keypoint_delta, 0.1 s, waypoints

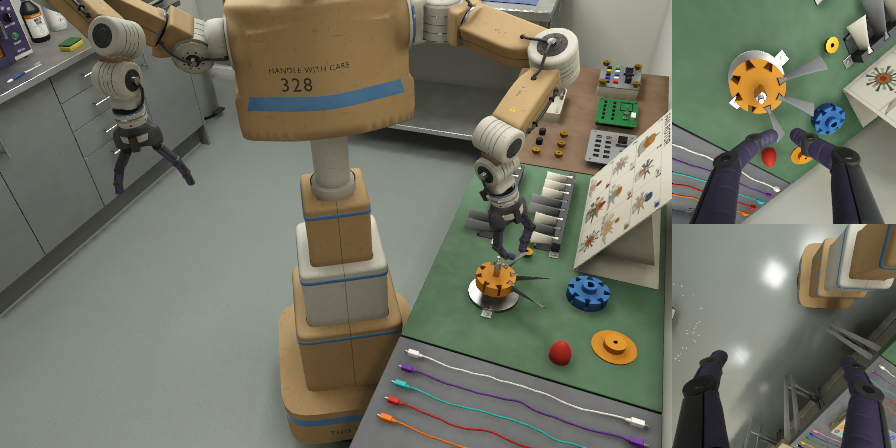R -430 643 952, 0 100 0, 99 0 11, 126, tips 0 -74 146, 0 74 147. L 339 866 925, 28 96 -5, 86 -23 45, 13, tips 0 15 146, 0 -15 147. Base. Camera 1809, -5 63 77, 100 8 0

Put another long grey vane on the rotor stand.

R500500500500500499500500499 L505490524503499490490502499t500500500i500499500 B500500500
